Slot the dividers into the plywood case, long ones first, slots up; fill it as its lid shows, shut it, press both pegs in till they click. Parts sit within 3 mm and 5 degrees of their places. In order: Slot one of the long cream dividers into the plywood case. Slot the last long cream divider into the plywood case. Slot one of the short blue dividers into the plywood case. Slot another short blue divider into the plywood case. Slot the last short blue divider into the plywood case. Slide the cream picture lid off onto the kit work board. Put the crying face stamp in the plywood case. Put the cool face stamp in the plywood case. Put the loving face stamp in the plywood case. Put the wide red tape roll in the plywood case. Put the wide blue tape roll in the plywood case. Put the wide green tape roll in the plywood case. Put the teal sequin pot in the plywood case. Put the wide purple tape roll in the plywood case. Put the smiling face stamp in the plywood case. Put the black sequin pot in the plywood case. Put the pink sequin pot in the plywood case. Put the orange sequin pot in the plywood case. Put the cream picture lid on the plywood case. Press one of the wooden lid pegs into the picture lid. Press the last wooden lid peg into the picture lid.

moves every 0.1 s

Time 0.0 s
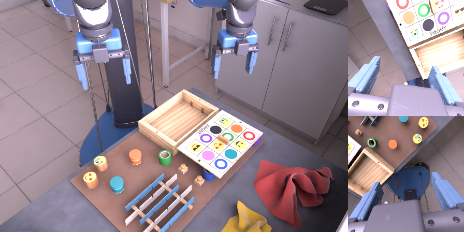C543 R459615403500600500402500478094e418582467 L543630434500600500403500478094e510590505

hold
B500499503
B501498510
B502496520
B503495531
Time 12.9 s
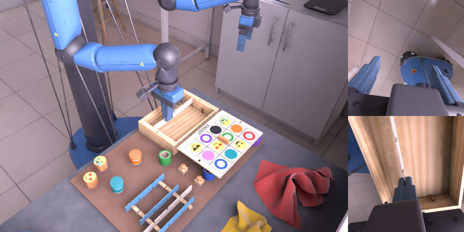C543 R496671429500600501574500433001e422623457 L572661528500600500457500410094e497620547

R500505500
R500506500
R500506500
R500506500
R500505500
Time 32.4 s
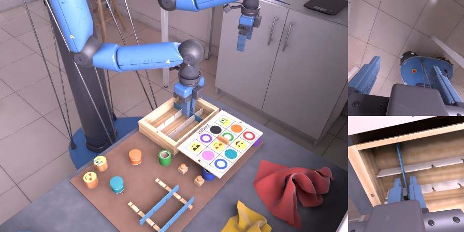C543 R513675441500600500433500426016e434623454 L572661528500600500457500410094e496620547

R500490500
R500482501
R500478501
R498479493500496500500
R493486475500487500500
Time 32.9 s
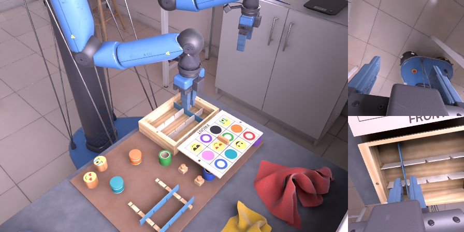C543 R512665438501600500437500422016e435623454 L572661528500600500457500410094e496620547

R489493460500480500500
R487498453500476501500
R486500450500474501500
R486501449500474500500
R487500448499473500500
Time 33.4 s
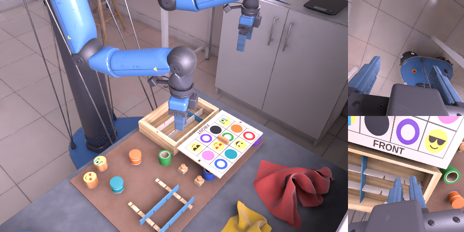C543 R505665412501600501478501402016e436623450 L572661528500600500457500410094e496620547

R487500448499473500500
R486500449499474500500
R486500449499474500500
R487500449499474500500
R487500448499473500500
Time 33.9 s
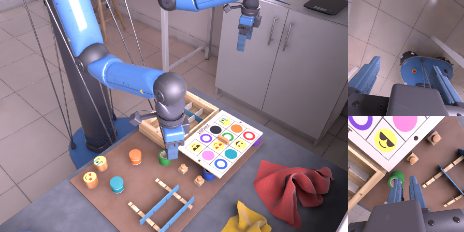C543 R498665384501600501528501404016e442621440 L572661528500600500457500410094e496620547

R486500448499473501500
R486500449499474501500
R487501451499475500500
R488504455499477500500
R491507463499481500500
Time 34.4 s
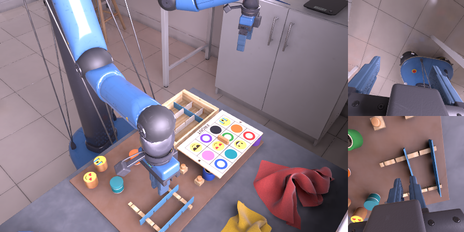C543 R492666360500600501566500424016e447616425 L572661528500600500457500410094e496620547

R494511477499488500500
R497512490499494500500
R499507497
hold
hold
hold
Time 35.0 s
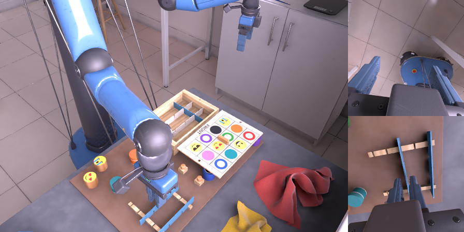C543 R490670354500600500574500433016e448614421 L572661528500600500457500410094e496620547

R501505501
R501510502
R501513502
R501513500
R500509500
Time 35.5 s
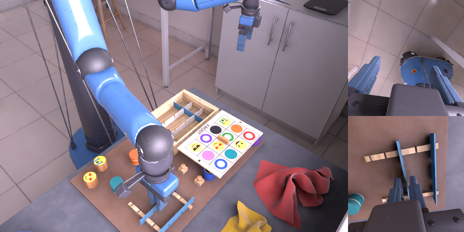C543 R491674354500600500574500433016e448614421 L572661528500600500457500410094e496620547

R500505500
hold
hold
R500499500500500500484
hold
hold
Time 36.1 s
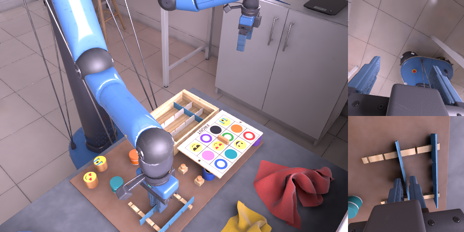C543 R491676354500600500574500433016e448614421 L572661528500600500457500410094e496620547

hold
hold
hold
hold
hold
R499491500
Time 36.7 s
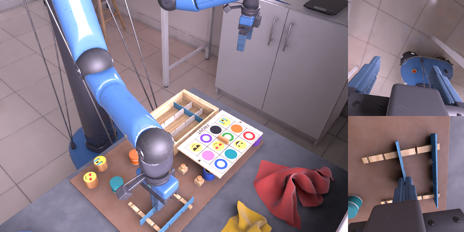C543 R491676354500600500574500433001e448614421 L572661528500600500457500410094e496620547

R499482500
R500472500
R501467504501502500500
R504474522500513500500
R507486541500524500500
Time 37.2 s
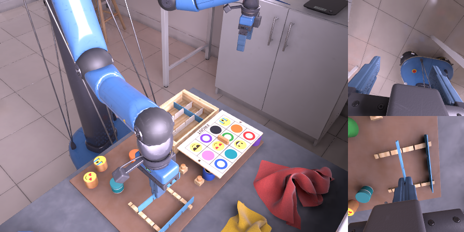C543 R492663358500600500568500427001e447615424 L572661528500600500457500410094e496620547

R509495551501529500500
R509498552501530500500
R509500552501529501500
R509501552501529501500
R509501551500530500500
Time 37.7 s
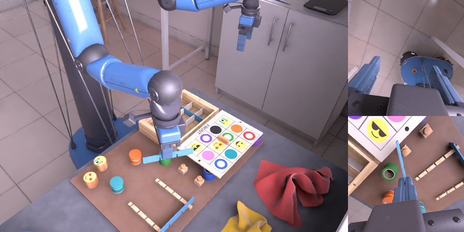C543 R496661385500600500520500402001e441621440 L572661528500600500457500410094e496620547

R509501551500530500500
R509501552501530500500
R509501552501530500500
R509501551501529500500
R509501551501529500500
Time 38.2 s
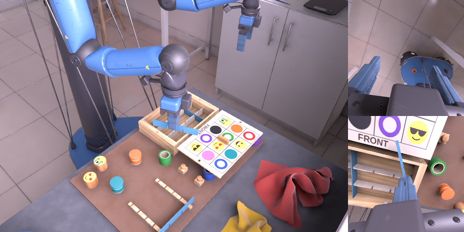C543 R501661413499600500465499406001e434623451 L572661528500600500457500410094e496620547

R509501547501527500500
R507503540500524500500
R505506528500517500500
R503507517501509499500
R501505508501504499500
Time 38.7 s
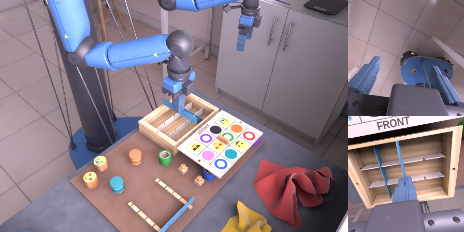C543 R504663431500600500433500425001e430623454 L572661528500600500457500410094e496620547

hold
hold
hold
R500501500
R501503500
R501504500
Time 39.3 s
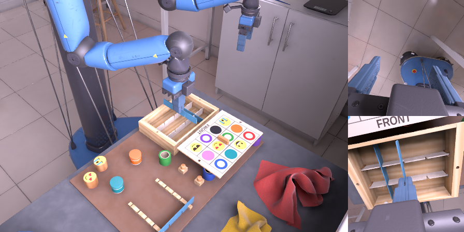C543 R504664432500600500433500426001e430623454 L572661528500600500457500410094e496620547

R500505500
R499506500
R499506500
R500505500
R500505500
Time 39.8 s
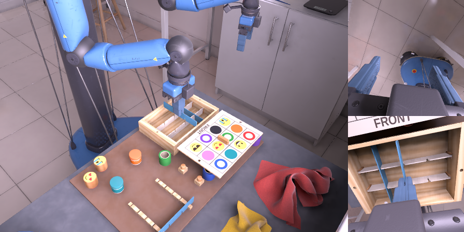C543 R504667432500600500433500426001e429623454 L572661528500600500457500410094e496620547

R500505501
R500505500
R500504500
R500505500
R500505500
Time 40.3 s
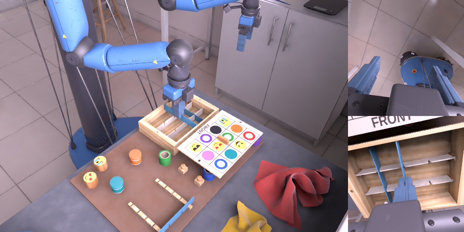C543 R504670432500600500433500426001e429623454 L572661528500600500457500410094e496620547

R500505500
R500505500
R500505500
R500505500
R499506500
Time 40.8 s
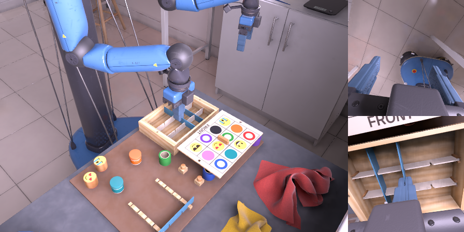C543 R504673432500600500433500426001e428623455 L572661528500600500457500410094e496620547

R499505500
R500504500
R501503500
hold
hold
R500500500
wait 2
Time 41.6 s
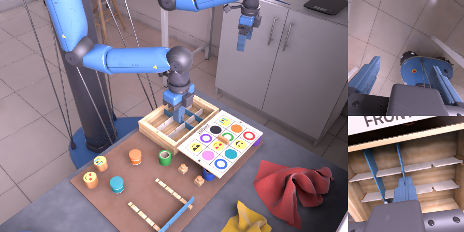C543 R504675432500600500433500426001e428623455 L572661528500600500457500410094e496620547

hold
R500500500500500500515
hold
hold
hold
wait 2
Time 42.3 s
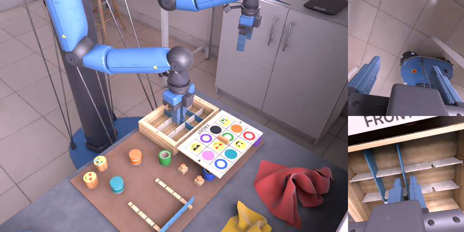C543 R504675432500600500433500426016e428623455 L572661528500600500457500410094e496620547

R500496500
R500488500
R500481500
R500478500
R499480491500495500500
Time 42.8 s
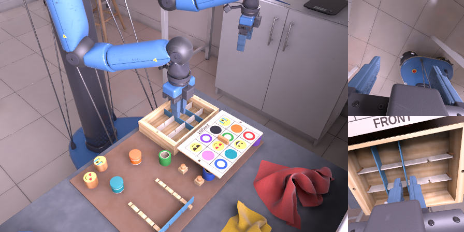C543 R505667431500600500433500425016e429623454 L572661528500600500457500410094e496620547

R498488468500483500500
R497495449500474500500
R497498443500471501500
R496500442500471501500
R496500443500471500500
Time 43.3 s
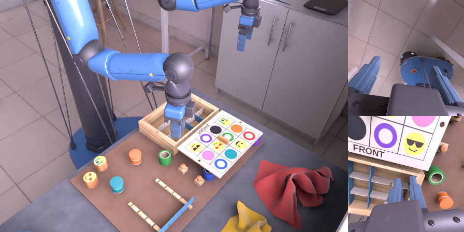C543 R503665404500600501476501403016e437623448 L572661528500600500457500410094e496620547

R497500444499470500500
R497500444499470500500
R497500443499471500500
R497500443499471500500
R496500443499471500500
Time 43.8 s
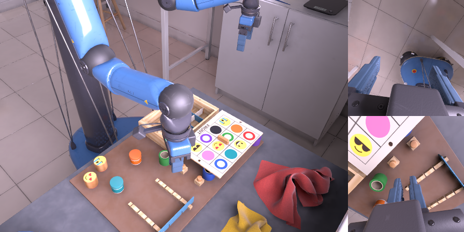C543 R502665373500600501532501405016e447618433 L572661528500600500457500410094e496620547

R496500443499471500500
R497501445499472500500
R497503448499473500500
R498506457500478500500
R499511473500486500500
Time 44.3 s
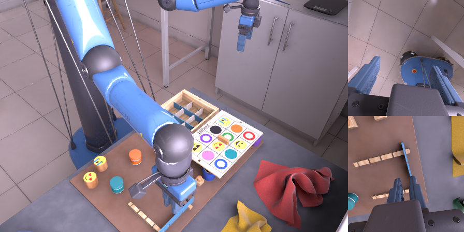C543 R500667346500600501571501430016e455608413 L572661528500600500457500410094e496620547

R500512487499493499500
R500507496499497499500
R500502499499499500500
hold
R500500501
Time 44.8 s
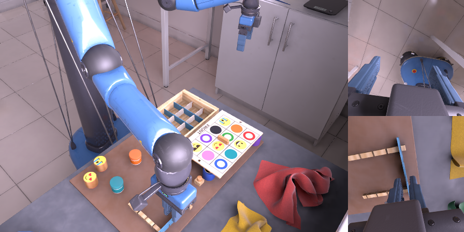C543 R500670344500600500574500433016e456606410 L572661528500600500457500410094e496620547

hold
hold
R501505501
R501510502
R501513501
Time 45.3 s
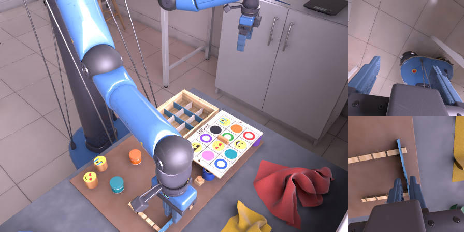C543 R501672345500600500574500433016e456606411 L572661528500600500457500410094e496620547

R500513500
R500510500
R500505500
R500501500
hold
R499500500500500500484
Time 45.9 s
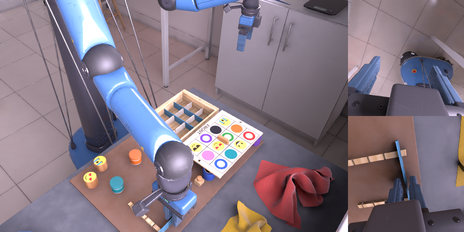C543 R501676345500600500574500433016e457606410 L572661528500600500457500410094e496620547

hold
hold
hold
hold
hold
